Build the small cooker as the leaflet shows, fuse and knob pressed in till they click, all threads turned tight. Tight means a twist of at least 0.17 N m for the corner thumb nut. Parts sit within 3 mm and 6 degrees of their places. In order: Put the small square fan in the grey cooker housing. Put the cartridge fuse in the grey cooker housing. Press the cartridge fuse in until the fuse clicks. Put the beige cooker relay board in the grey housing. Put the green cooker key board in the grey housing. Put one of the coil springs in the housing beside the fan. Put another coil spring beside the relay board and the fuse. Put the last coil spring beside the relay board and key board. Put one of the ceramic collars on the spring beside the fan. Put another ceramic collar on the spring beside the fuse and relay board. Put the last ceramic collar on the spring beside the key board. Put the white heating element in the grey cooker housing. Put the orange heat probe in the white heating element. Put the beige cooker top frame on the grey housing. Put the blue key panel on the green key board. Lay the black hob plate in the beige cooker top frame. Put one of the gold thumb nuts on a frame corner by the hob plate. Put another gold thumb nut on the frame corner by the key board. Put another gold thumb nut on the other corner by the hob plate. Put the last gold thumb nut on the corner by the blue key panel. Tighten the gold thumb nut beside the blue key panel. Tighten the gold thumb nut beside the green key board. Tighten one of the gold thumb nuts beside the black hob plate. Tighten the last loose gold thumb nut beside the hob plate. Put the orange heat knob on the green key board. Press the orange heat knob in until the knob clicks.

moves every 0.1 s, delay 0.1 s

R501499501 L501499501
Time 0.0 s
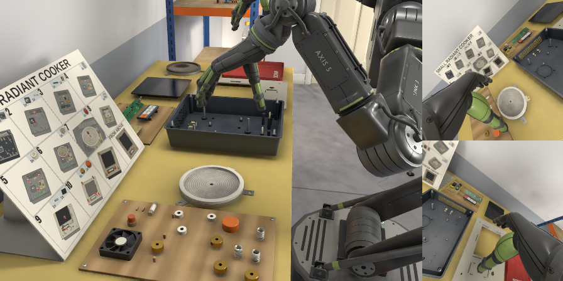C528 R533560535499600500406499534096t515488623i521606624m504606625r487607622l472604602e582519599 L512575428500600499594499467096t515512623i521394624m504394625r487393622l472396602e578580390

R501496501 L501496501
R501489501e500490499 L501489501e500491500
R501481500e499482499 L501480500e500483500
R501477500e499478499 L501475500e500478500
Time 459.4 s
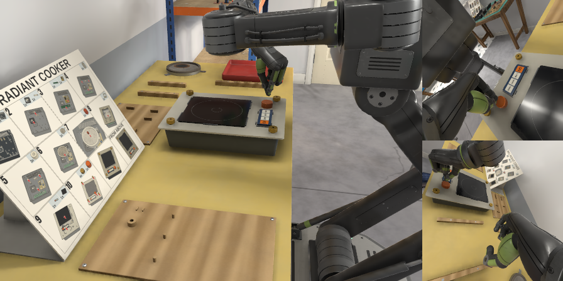C528 R525578576499600501431500427022t517521607i517572607m507543574r490541566l479539560e612534613 L543599504501600500426501567000t510456623i517451625m506455562r490456555l478457550e509546453

Lt503497498i502503499
L500491498500499500500t502504500i502495502m500500501r500501500l500501500
L498481495500498500500t501522502i499478504m500502508r500501503l501502503
L492480483500495500500t500536501i499462502m500502510r500504510l502504508e493486482
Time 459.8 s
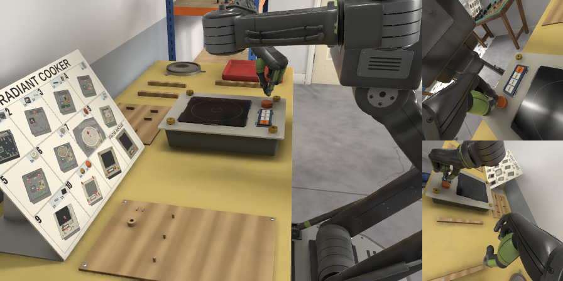C528 R525578576499600501431500427022t517521607i517572607m507543574r490541566l479539560e612534613 L543597504501600500426501567000t513460623i519449626m506454559r490456554l477457549e509545452

L485485468500491500500t500534500i497464499m500501509r500502508l501503509e489479465
L479488459500489500500i497478497m500500506e489482452
L478490456500488499500t501508499i498490497m500500506r500500502e493490449
L478490456500487499500r500500502l501500502e497494448
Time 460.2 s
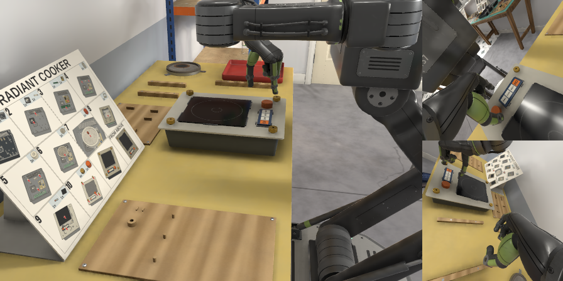C528 R525578576499600501431500427022t517521607i517572607m507543574r490541566l479539560e612534613 L536591493501600500419500558045t514495624i516414628m506456570r490459563l478461558e505538438

L478490455499487500500t501500500r500500502e500493447
L478490455499487500500i499499498r500500502e504494448
L478489456500487500500t500499500e509494448
L477489456500487500500
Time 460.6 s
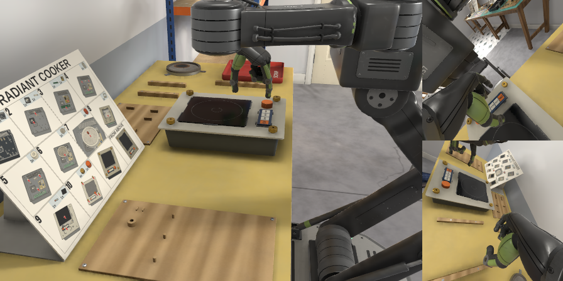C528 R526578576499600501431500427022t517521607i517572607m507543574r490541566l479539560e612534613 L526587474501600500409501541049t515497624i516410626m506456574r490459565l479461559e505535414

L477491455499487500500t500499501i500501500
L477490455499488500500r500500501
L477490456500488500500e519494460
L477490456500487500500
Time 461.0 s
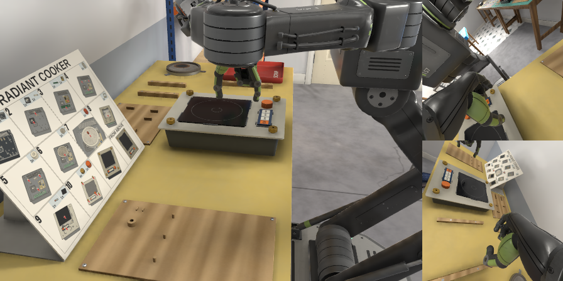C528 R525578576499600501431500427022t517521607i517572607m507543574r490541566l479539560e612534613 L516582455501600500403501523048t515496624i515411625m506456574r490459566l479461560e511534394

L477490455499487500500
L477490456499487500500
L477490456500488501500e519489476
L479490459500489501500e517487480
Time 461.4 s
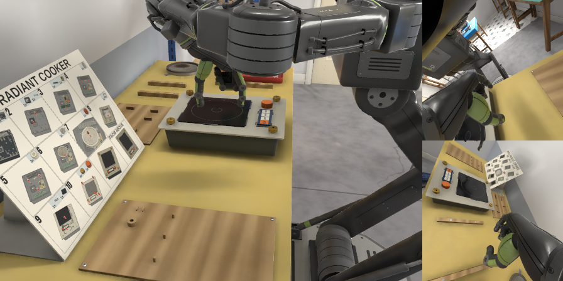C528 R525578576499600501431500427022t517521607i517572607m507543574r490541566l479539560e612534613 L505578436502600500400502503048t515496625i515411625m506456574r490460566l479461560e519532379

L482491463499489500500e513492486
L487499473499492500500
L492506484500496501500
L497506492500498501500
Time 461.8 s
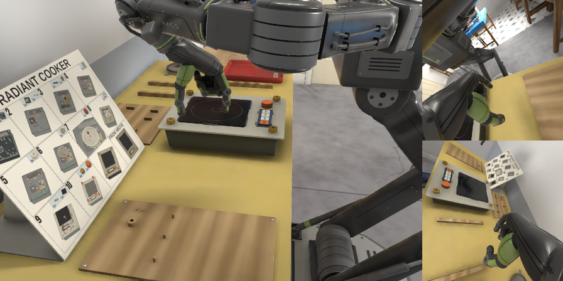C528 R525578576499600501431500427022t517521607i517572607m507543574r490541566l479539560e612534613 L497576421502600500401502488048t515496625i515411625m506456574r490460566l479461560e525529373

L500503498499499500500
L501500500
hold
hold
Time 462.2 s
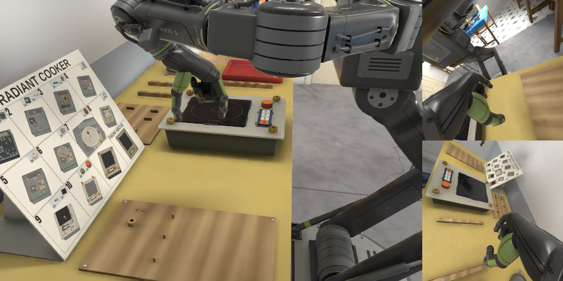C528 R525578576499600501431500427022t517521607i517572607m507543574r490541566l479539560e612534613 L496578419502600500401502486048t515496625i515411625m506456574r490460566l479461560e525530372

hold
hold
L501499501
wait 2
L501499499
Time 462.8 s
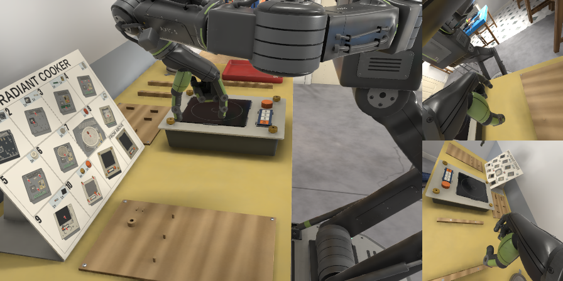C528 R525578576499600501431500427022t517521607i517572607m507543574r490541566l479539560e612534613 L496578419501600500401501486048t515496625i515411625m506456574r490460566l479461560e525530372

hold
hold
hold
hold
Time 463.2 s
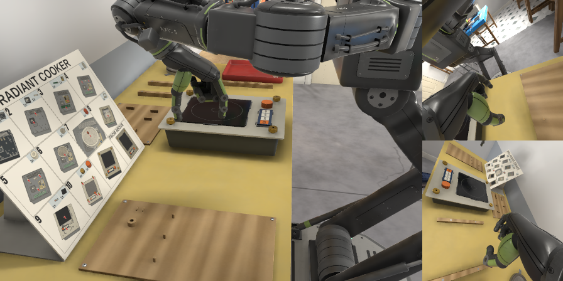C528 R525578576499600501431500427022t517521607i517572607m507543574r490541566l479539560e612534613 L496578419501600500401501486048t515496625i515411625m506456574r490460566l479461560e525530372

hold
hold
hold
hold
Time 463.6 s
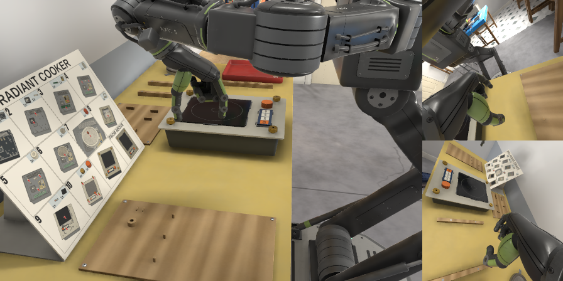C528 R525578576499600501431500427022t517521607i517572607m507543574r490541566l479539560e612534613 L496578419501600500401501486048t515496625i515411625m506456574r490460566l479461560e525530372

done
